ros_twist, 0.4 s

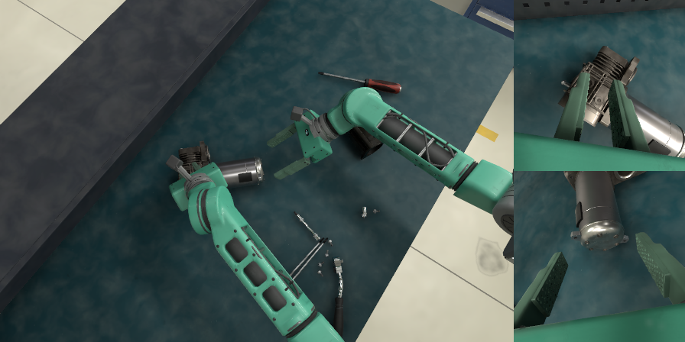R 585 -125 78, 45 67 -59, 73 -66 -19, 86. L 726 34 115, 66 -27 -70, -38 -92 0, 24. Base. Camera 354 203 1033, 24 -27 -93, -79 -61 -3

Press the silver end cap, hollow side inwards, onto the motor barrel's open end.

right_twist: {linear: {x: -0.020, y: -0.030, z: 0.034}, angular: {x: 0.00, y: 0.00, z: 0.00}}
right_gripper: {position: 0.086}
left_twist: {linear: {x: -0.016, y: 0.007, z: 0.026}, angular: {x: 0.00, y: 0.00, z: 0.00}}
left_gripper: {position: 0.024}
cmd_vel: {linear: {x: 0.000, y: 0.000}, angular: {z: 0.000}}
